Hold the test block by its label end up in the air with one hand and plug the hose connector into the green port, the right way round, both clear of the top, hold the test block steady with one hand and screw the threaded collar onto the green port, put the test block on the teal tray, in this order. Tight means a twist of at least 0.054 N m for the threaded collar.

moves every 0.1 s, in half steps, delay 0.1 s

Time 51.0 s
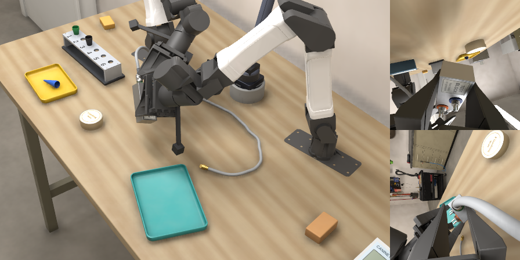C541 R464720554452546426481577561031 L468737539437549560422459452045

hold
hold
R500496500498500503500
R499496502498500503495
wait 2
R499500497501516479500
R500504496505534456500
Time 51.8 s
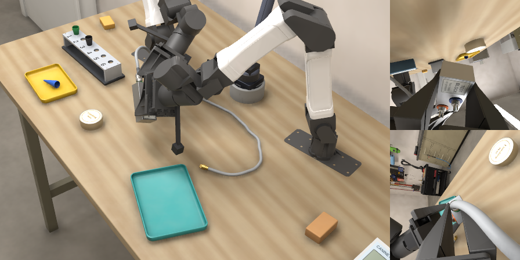C541 R464721555453542422470575559016 L468737539437549560422458452045

R503504495508552432500
R505504496509564416500
R508504495509570408500
R510504495508570407500
R512502493507570409500
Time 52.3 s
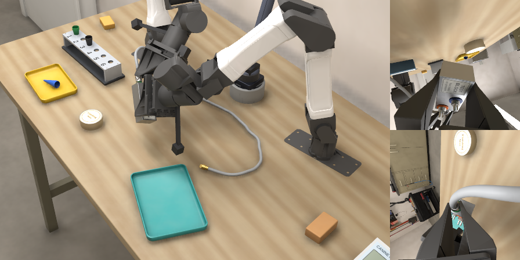C541 R463721556457576452548564560016 L468737539437549560423458452045

R513502492507572409500
R512502489506574406500
R512502489505574408500
R511500486507572409500
R509500487507572412500
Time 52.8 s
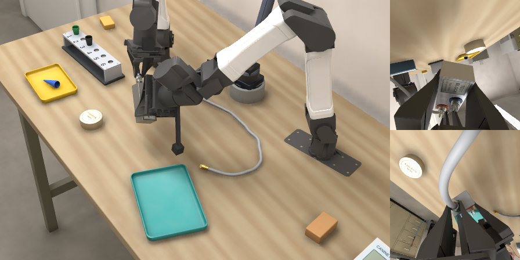C541 R464721556497596473598508519016 L468737539437549560423458452045

R509500489510574411500
R508502491511574409500
R507502490511574409500
R503502488510574411500
R503500488509574413500
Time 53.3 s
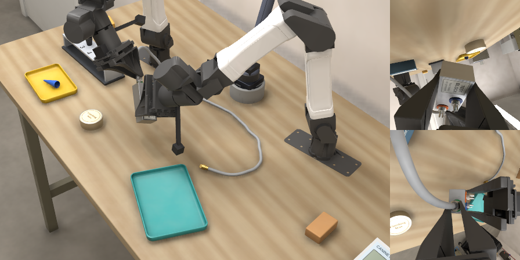C541 R466721556549581467570441460017 L468737539437549560422459453045

R502498489509572413500
R501498491508568417500
R500496493506562425500
R502496494504552438500
R500496496502540453500
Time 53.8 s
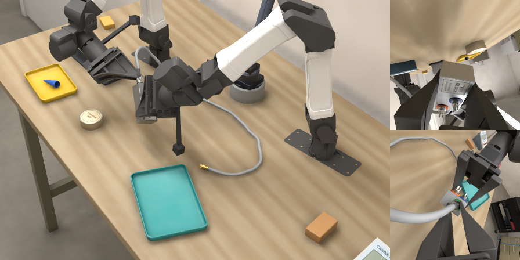C541 R466721555565542437484426434016 L469738539437550560422459452045

R501496498500522474500
R503494499497508491500
hold
hold
R504492498496498500515
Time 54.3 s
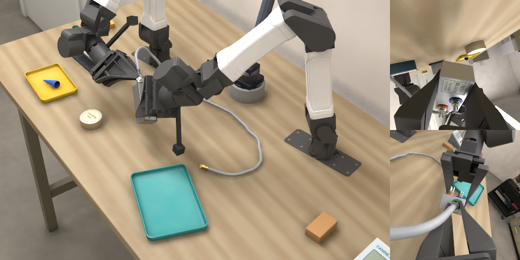C541 R466721554559531425457434438016 L469737539437550560422459452045

R504490498494496498500
R504490498
R502492497496494502500
R501496498495482518500
R500500500493464541500
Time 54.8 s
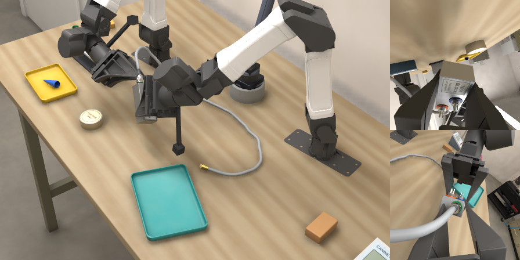C541 R467720554561530426458433439031 L469737539437550560422459452045

R500502500490448563500
R501504503488436578500
R498504506488430585500
R497504505488428588500
R495502504487428589500
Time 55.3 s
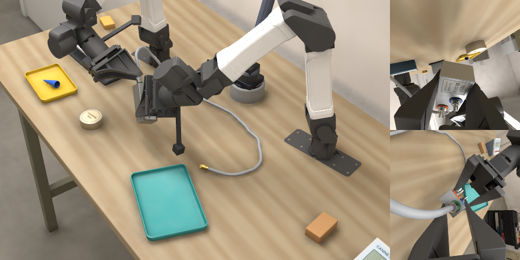C541 R467721555563563454535425444031 L469737539437549560422459452045

R494498501487428589500
R493494500485428590500
R492490497482430591500
R493492500483430592500
R493494500486430588500
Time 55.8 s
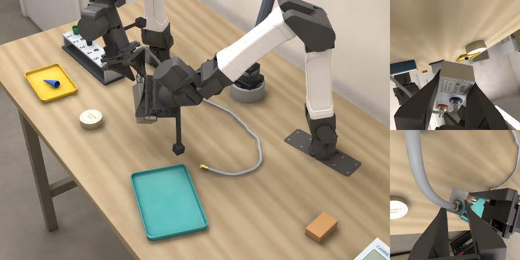C541 R466722556528592473594468488031 L469737539437549560422459452045

R493498503488430588500
R495500504490430589500
R493498503488430588500
R494496501487430587500
R496496500487428589500
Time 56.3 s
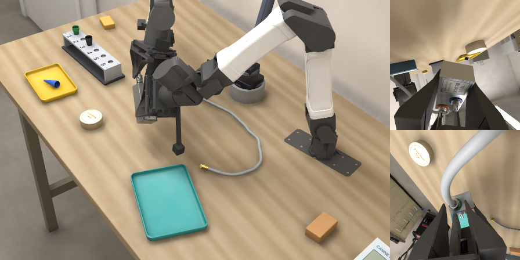C541 R464721555470587461573547549031 L469737539437549560422459452045

R496494500487430589500
R497496501489434583500
R499496502491442577500
R499498502491452566500
R498498503492464552482
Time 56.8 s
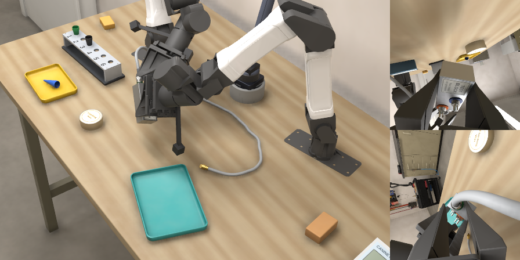C541 R464721554452555432499578563031 L469737539437549560422459452045

R498498506497478531500
hold
hold
R500496500498500503500
R500496500498500503495
hold
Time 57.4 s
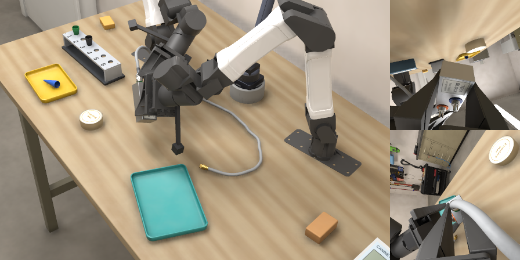C541 R464721554453542422470575559017 L468737540437549561422459452045

hold
R502500497501516479500
R505504496506534454500
R506504494510552430500
R508504495509562416500
R510506495509568408500
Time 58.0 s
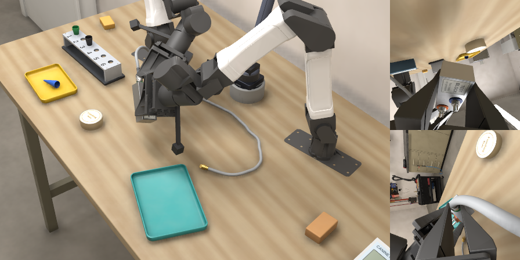C541 R463721555450556434502577564017 L468737540437549560422459452045

R513506494508570407500
R514506493506572406500
R515504491507572404500
R514502490506572406500
R513502487508572407500
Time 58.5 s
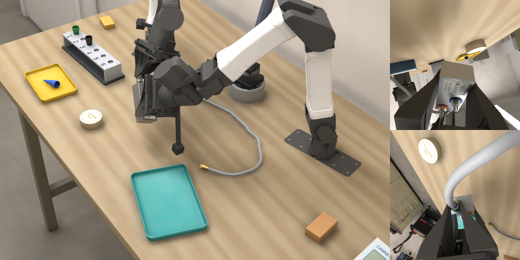C541 R464721556481593468588531537017 L468737539437549560422459453045

R511500486508572407500
R510500488508574407500
R509502489509574408500
R508502491513574411500
R507502490513574411500
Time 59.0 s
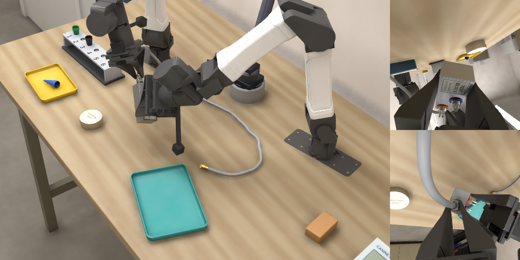C541 R466721556536589472588458477017 L468737539437549560422459453045

R505502489510574411500
R505500489510572411500
R504496491509570413500
R503496492509566416500
R503496492507562423500
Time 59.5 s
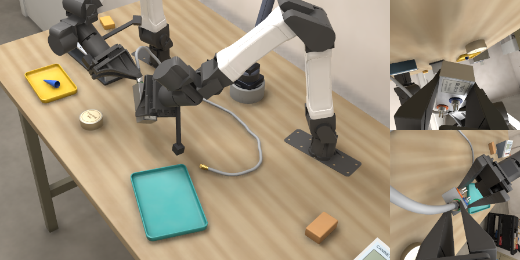C541 R466721555565553446510423437017 L469737539437549560422459453045

R502494494504552438500
R502494497502538453500
R503492499499520473500
R504492500496508488500
hold
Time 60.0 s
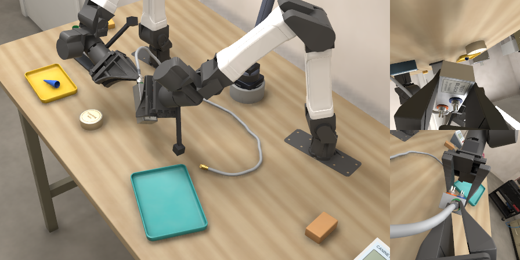C541 R466722554560532426458434438017 L469738539438550560422459452045

hold
R504488500494496498514
R506486499492494497500
hold
R501492498496494502500
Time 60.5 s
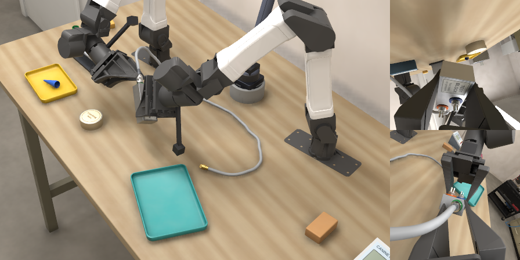C541 R467721554561529426457434439031 L469737539437550560422459452045

R501498498496482521500
R500500500494466542500
R500502500490448563500
R498504503489436579500
R498504503488428585500
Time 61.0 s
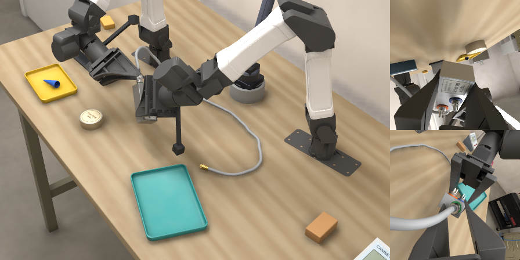C541 R467720554566546441497423437031 L469737539437549560422459452045

R497504505488428588500
R495502504487428589500
R495498504485428590500
R493492500483428592500
R492488497482430591500
